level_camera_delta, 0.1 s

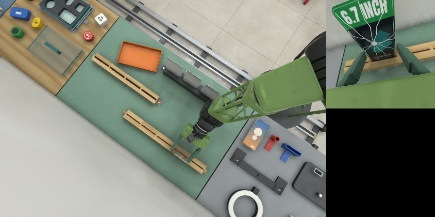R 81 853 -90, -51 50 -71, -81 0 58, 83. Base. Camera 1722, 0 99 13, 100 0 0

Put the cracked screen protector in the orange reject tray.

R500500500500500500483 B500500500
